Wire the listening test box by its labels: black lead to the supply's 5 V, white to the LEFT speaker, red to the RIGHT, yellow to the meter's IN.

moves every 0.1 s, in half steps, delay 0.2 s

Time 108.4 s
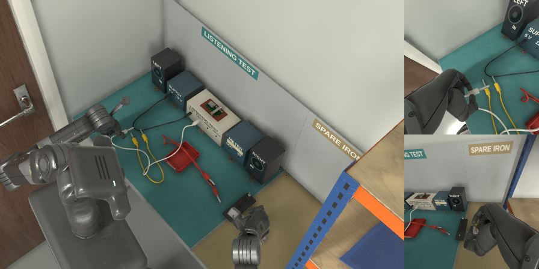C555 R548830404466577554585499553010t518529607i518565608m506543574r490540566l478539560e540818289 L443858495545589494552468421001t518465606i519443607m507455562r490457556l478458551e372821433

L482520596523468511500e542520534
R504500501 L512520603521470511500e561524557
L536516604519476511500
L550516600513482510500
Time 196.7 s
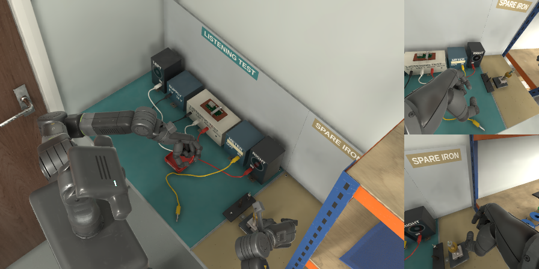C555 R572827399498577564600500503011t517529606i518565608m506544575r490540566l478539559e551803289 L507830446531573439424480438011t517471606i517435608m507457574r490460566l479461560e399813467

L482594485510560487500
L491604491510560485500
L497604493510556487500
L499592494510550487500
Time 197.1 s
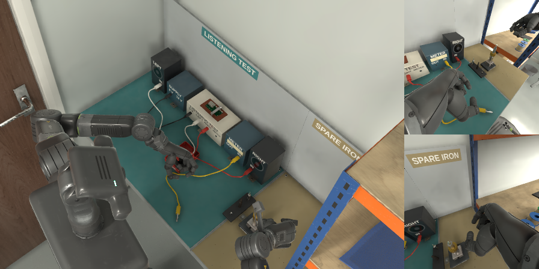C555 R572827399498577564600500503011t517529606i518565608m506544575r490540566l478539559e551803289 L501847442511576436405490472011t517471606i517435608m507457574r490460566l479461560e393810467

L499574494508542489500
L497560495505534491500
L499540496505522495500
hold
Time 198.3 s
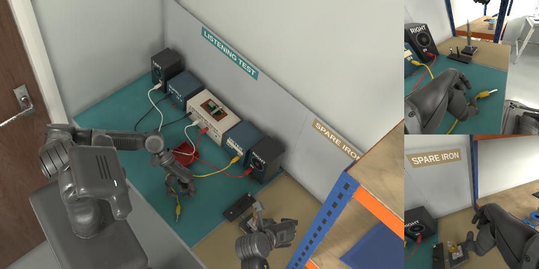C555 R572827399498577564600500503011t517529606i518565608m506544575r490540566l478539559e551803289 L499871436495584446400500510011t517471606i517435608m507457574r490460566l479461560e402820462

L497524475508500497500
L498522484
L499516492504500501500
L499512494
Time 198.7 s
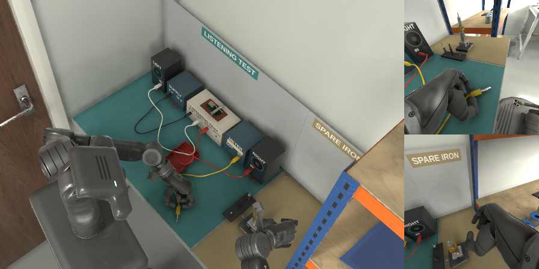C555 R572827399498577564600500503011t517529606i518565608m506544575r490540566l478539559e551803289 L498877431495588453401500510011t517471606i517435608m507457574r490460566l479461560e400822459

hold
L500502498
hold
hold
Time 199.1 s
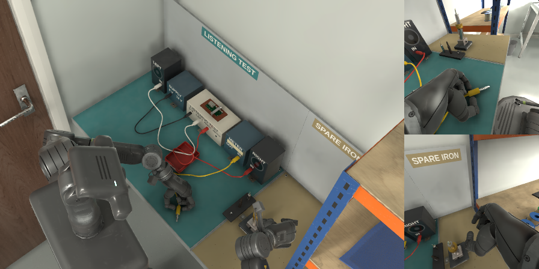C555 R572827399498577564600500503011t517529606i518565608m506544575r490540566l478539559e551803289 L498878430495588454401500510011t517471606i517435608m507457574r490460566l479461560e401823458

Lt500495500i500505500
hold
Li501505500
Li501505500
Li501505500
Lt500502500i500501500
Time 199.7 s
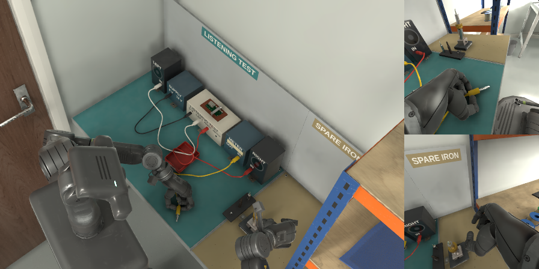C555 R572827399498577564600500503011t517529606i518565608m506544575r490540566l478539559e551803289 L499879430495589454401500510005t518467606i518439608m507457574r490460566l479461560e401823458

Lt501494496i501507495m500500499r500500499l500500499
Lt502485491i503514490m500500497r500500497l500500497
Lt502479488i504518487l501500497
Lt501485492i503514492m500500497r500500497
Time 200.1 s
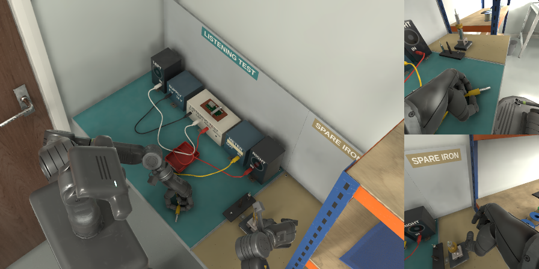C555 R572827399498577564600500503011t517529606i518565608m506544575r490540566l478539559e551803289 L499879430495589454401500510003t518467606i519442607m507457574r490460566l479461559e401823458

L500500500t501488494i502512494m500500497r500500497l501499497
Lt501492496i502509496m500500497
Lm500500497r500500497
Lt501489494i498511494m500500497r500499497l500500498
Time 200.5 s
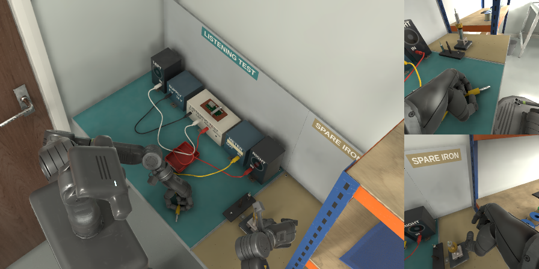C555 R572827399498577564600500503011t517529606i518565608m506544575r490540566l478539559e551803289 L498879430495588454401500510001t518465605i520442607m507457570r490460562l479461556e401823458

Lt501487493i500513493m500500497l500500498
Lt502485492i502515492m500500497r500499497l500500498
Lt502483490i502517490m500500497l500499498
Lt502481488i502519488m500499498r499499498
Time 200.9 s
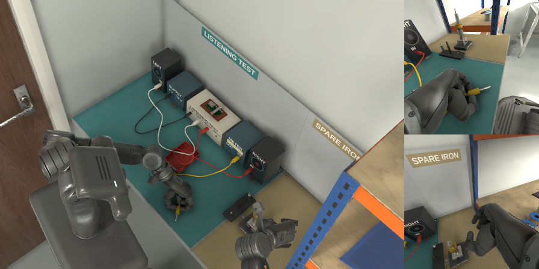C555 R572827399498577564600500503011t517529606i518565608m506544575r490540566l478539559e551803289 L499879429495588454401500510001t518465605i520443607m507456566r490459559l479460553e401823458

Lt503480487i504519487
L500496500m500499499r499499499l500499500
L500480502500494500500r500499499
L499460506500488500500t502482489i504518489l500499500
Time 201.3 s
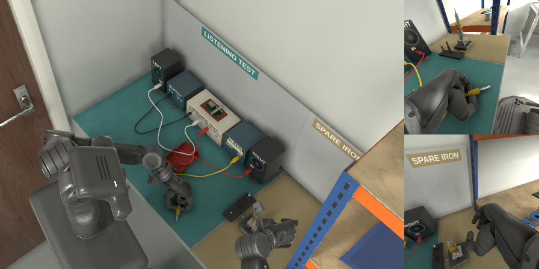C555 R572827399498577564600500503011t517529606i518565608m506544575r490540566l478539559e551803289 L499879430495588454401500510001t518465605i519443607m507456563r490458556l478459551e401823458

L500442514502474498500t501486492i503514492m500499499r500499499l500499499
L503432523502462498500t501490495i502510495m500499498
L506432527504454499500t501492496i502509496m500499499r500499499
L508436529504450501500t501491495i502510494
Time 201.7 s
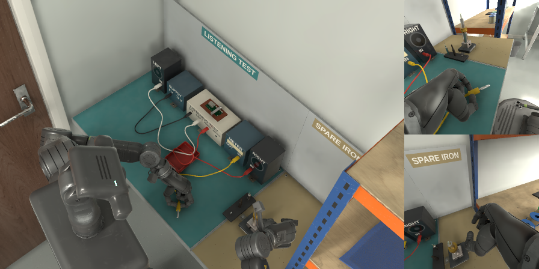C555 R572827399498577564600500503011t517529606i518565608m506544575r490540566l478539559e551803289 L499873431499589454400500502001t519465605i519443607m507455562r490457556l478458551e398821459

L510442532504446501500t501488493i502512492m500501501
L509446534502446500500t501486492i502514491r500500501
L510452540504446499500t501484491i502516490
L512460544504446499500t502481489i500518488
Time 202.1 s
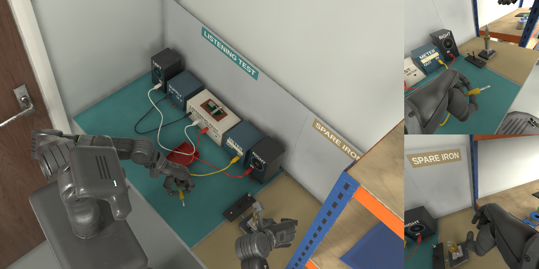C555 R572827399498577564600500503011t517529606i518565608m506544575r490540566l478539559e551803289 L501860437514590459405501469002t519465606i520443608m507454561r490457555l478458550e392821456

L515468549504446499500t503480487i502519486l501501501
L517476553502446498500i503519487
L520484557505446497500
L520492559505446497500
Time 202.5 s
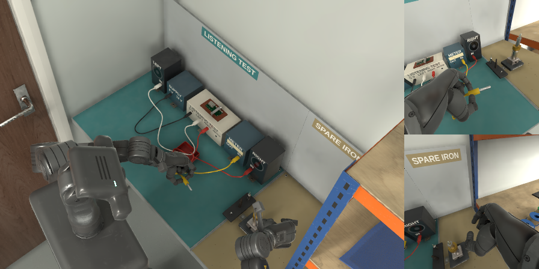C555 R572827399498577564600500503011t517529606i518565608m506544575r490540566l478539559e551803289 L503852446528591468422503437001t517465606i519443607m507455562r490457556l478458550e393827448

L521498562505446497500
L521500562504448499500
L521504562504448499500
L522508560504446499500
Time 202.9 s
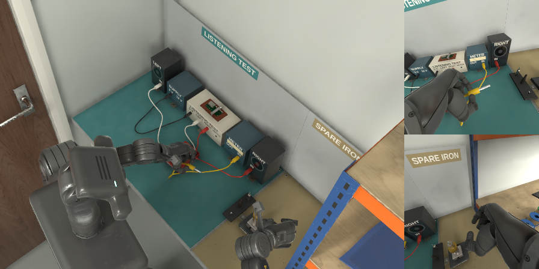C555 R572827399498577564600500503011t517529606i518565608m506544575r490540566l478539559e551803289 L508850458540590483450506414001t518465605i519443607m507455562r490457556l478459551e402836439

L520514555504446499500
L521516551504446499500
L519522549504446499500
L519526547504446501500e570504488
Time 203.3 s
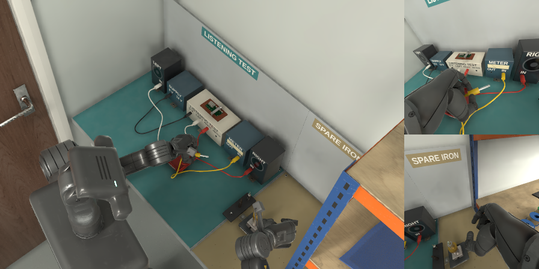C555 R572827399498577564600500503011t517529606i518565608m506544575r490540566l478539559e551803289 L512852471544590500484508402001t518465605i519443607m507455562r490457556l478459551e415841431

L518532545504448503500e562494517
L518536543504446503500e560486535
L516542541504446503500t503484491i504516490r500500499e561484537
L515542536502448502500t502488494i502512493m500499499r500499498l500499499e566480536
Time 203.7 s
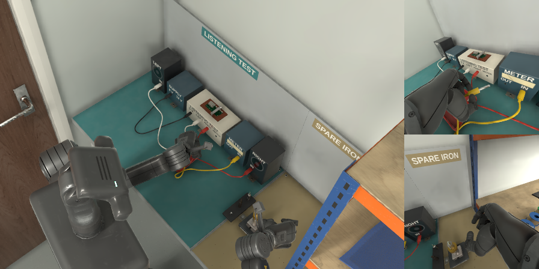C555 R572827399498577564600500503011t517529606i518565608m506544575r490540566l478539559e551803289 L516858482539590519524510403001t518465605i519443607m507455562r490457556l478459551e432842430

L512540532502452502500t502492496i502509495e563480527
L510536526502458502500t501492496r500500499e561482511
L507530519502468502500t502491495m500500501r500501500e551486499
L504522513500476502500l500500501
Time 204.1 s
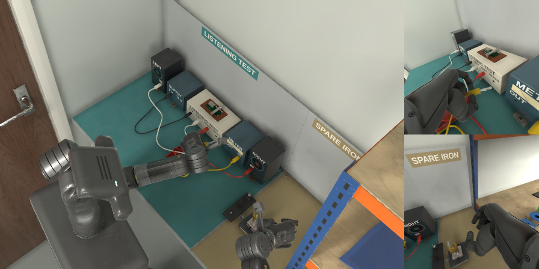C555 R573827399498577564600500503011t517529606i518565608m506544575r490540566l478539559e551803289 L519866489529590533555513417002t518466606i522443608m507454561r490456555l478458550e444838435

L501512508
L500504502t500489495i501511495r500500501
hold
hold
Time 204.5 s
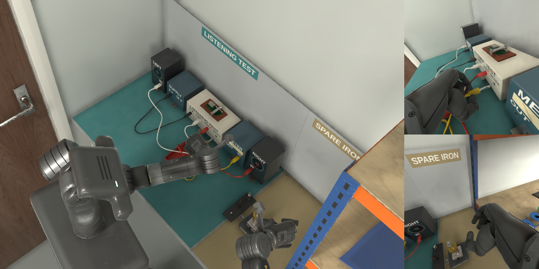C555 R573827399498577564600500503011t517529606i518565608m506544575r490540566l478539559e551803289 L520870492523590537566514426002t519466606i519443607m507454562r490457555l478458550e449837434

hold
L500496502
L501494504
L505492507
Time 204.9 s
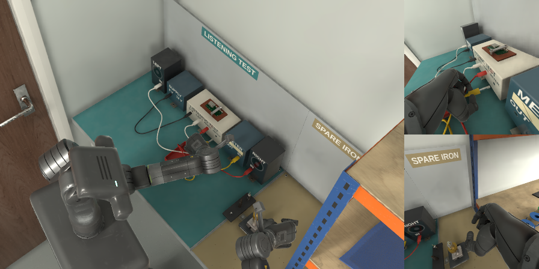C555 R573827399498577564600500503011t517529606i518565608m506544575r490540566l478539559e551803289 L520871492523590537566514426002t518466606i518443608m507454562r490457556l478458551e449837434

L507494507
L509496507
L507498507
L507498509
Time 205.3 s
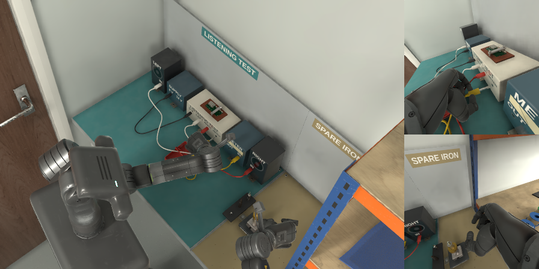C555 R573827399498577564600500503011t517529606i518565608m506544575r490540566l478539559e551803289 L521870493523590537566514426002t518466606i518443608m507454562r490457556l478458551e451836435

L507498509
L509498507
L505498505
hold
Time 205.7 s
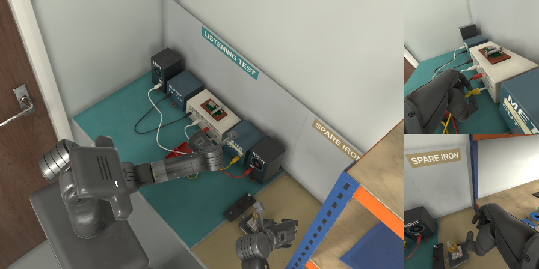C555 R573827399498577564600500503011t517529606i518565608m506544575r490540566l478539559e551803289 L523870495523590537566514426002t518466606i518443608m507454562r490457556l478458551e453835435

hold
hold
L511496510
L523496520
L527494522
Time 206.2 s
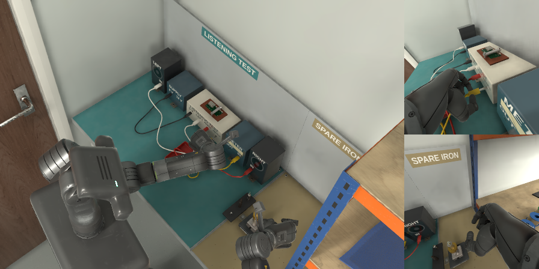C555 R573827399498577564600500503011t517529606i518565608m506544575r490540566l478539559e551803289 L524870495523590537566514426002t518466606i518443608m507454562r490457556l478458551e454835436

L522494517t502487493i503513492
L522492515t502485492i503515491
R500500502 L520494515t503482491i504517489
L517494510t503481489i504519487
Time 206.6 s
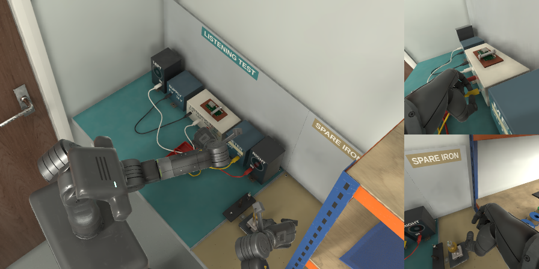C555 R572827399498576564600500503011t517529606i518565608m506544575r490540566l478539559e551803289 L527869498522590537566514426002t516465606i518443608m507454562r490457556l478458551e459832437

Lt505479487i505521485
Lt505478486i505522484
hold
hold
L506496503
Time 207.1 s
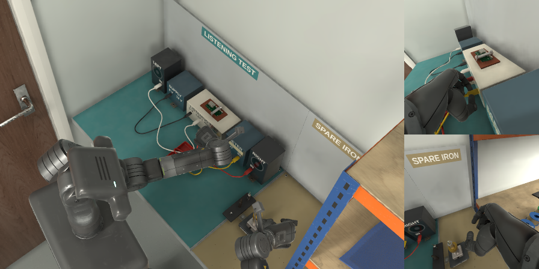C555 R572827399498577564600500503011t517529606i518565608m506544575r490540566l478539559e551803289 L528869499522590537566514426001t516465606i518443608m507454562r490457556l478458551e460831437

L500496500
L496498497
L492500497
L492500497500500500500
hold
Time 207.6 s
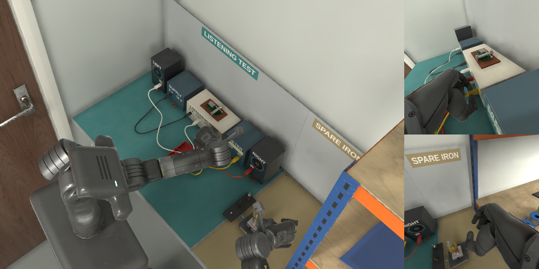C555 R573827399498577564600500503011t517529606i518565608m506544575r490540566l478539559e551803289 L528870499523590537566513426001t517465606i518443608m507454562r490457556l478458551e459832437

Lt503480488i505520486
Lt503478486i505522484
hold
Lt501488494i502512493
L496498499t499500500i500501500
L498498500t500501500i500499500
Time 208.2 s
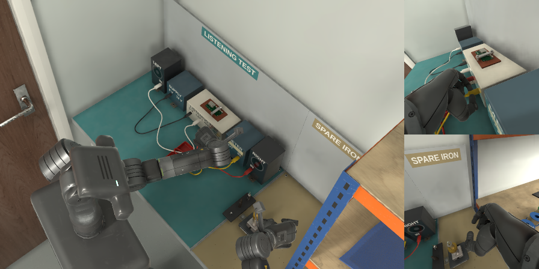C555 R573827399498577564600500503011t517529606i518565608m506544575r490540566l478539559e551803289 L528870499523590537566513426001t518465606i519443608m507454562r490457556l478458551e458832437

Lt499501500i497499499
Lt499502499i499498499
Lt499503499i499498499
Lt499507501i498493499m500501504r500502503l501502502
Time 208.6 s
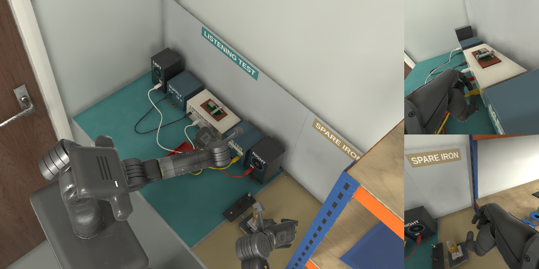C555 R572827399498577564600500503011t517529606i518565608m506544575r490540566l478539559e551803289 L528870499523590537566514426004t518467607i519441609m507454562r490457556l478458551e458832437

Lt500505500m500501506r500503504l500501502
Lt500501500i499496500r500502506l500501504
L498496500t501500500i500498500m499500506l500501503
L489480492500504498500t500502500i500497500m499500505r500500503l501502505
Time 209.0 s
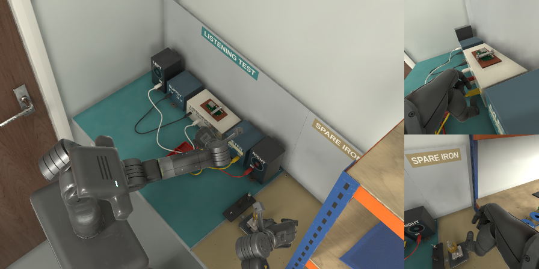C555 R572827399498577564600500503011t517529606i518565608m506544575r490540566l478539559e551803289 L528870499523590537566514426013t517473607i517434608m507456567r490459559l478459553e458832437

L480462483500508498500t500503500m500501505r500500502
L465448477499520494500m500501503r500500502l501501503
L453440473497534492500r500500502e405526515
L443442476496548487500m500500501r500500502l500500502e377522525
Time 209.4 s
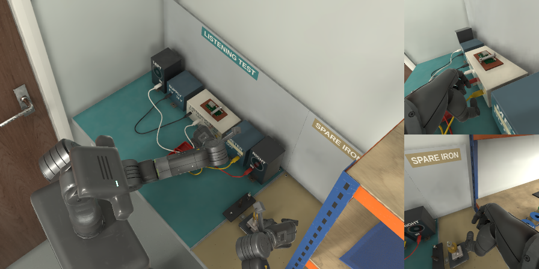C555 R573827399498577564600500503011t517529606i518565608m506544575r490540566l478539559e551803289 L526865497525590536563513424016t517475606i517432608m506456573r490460563l478461558e455833437

L445446478494558487500l500500501
L446450480494560485500
L448450482494560485500
L448452480496560485500e367472540
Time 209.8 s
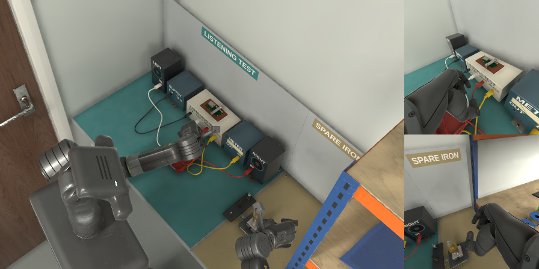C555 R572827399498577564600500503011t517529606i518565608m506544575r490540566l478539559e551803289 L515853491544588519531505405016t517475606i517431608m506456574r490460566l479461560e428838442

L450452481496560485500
L450452481494560485500
L452452483494560485500
L456456484494554485500
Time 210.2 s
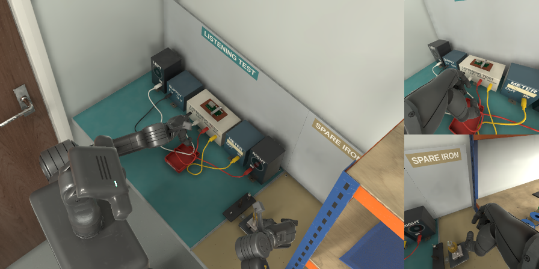C555 R572827399498577564600500503011t517529606i518565608m506544575r490540566l478539559e551804289 L507845487555584500497502400016t517475606i517431608m506456574r490460566l479461560e408833447

L464462485494546487500
L471470488495536491500
L479476491497528493500
L489486494499516496500e471458516
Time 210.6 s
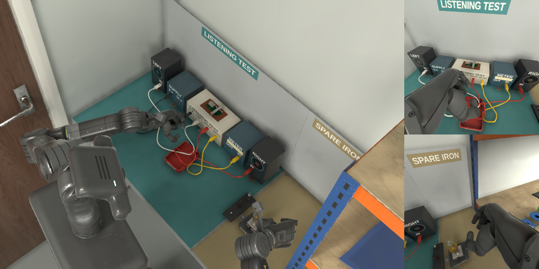C555 R572827399498577564600500503011t517529606i518565608m506544575r490540566l478539559e551803289 L498837483558578475460500408016t517475606i517431608m506456574r490460566l479461560e384815456

Le487478508
hold
hold
hold
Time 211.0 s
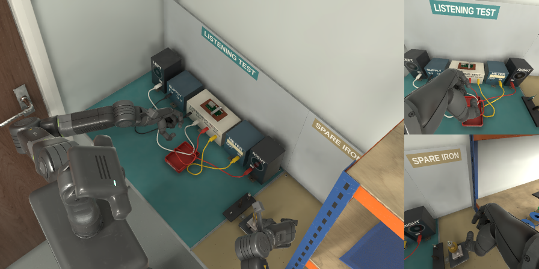C555 R572827399498577564600500503011t517529606i518565608m506544575r490540566l478539559e551803289 L496835482557577471454501411016t517475606i517431608m506456574r490460566l479461560e381810458

L500498498
hold
hold
hold
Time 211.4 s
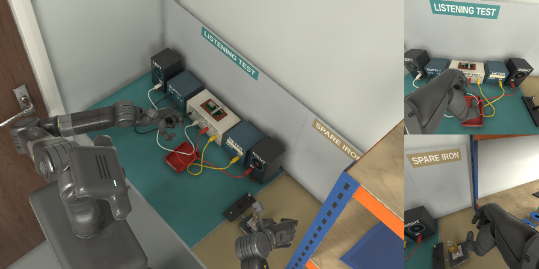C555 R572827399498577564600500503011t517529606i518565608m506544575r490540566l478539559e551803289 L496835482557577471454501411016t517475606i517431608m506456574r490460566l479461560e381810458

hold
hold
hold
hold
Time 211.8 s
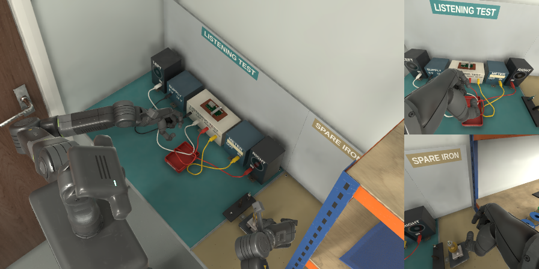C555 R572827399498577564600500503011t517529606i518565608m506544575r490540566l478539559e551803289 L496835482557577471454501411016t517475606i517431608m506456574r490460566l479461560e381810458

done
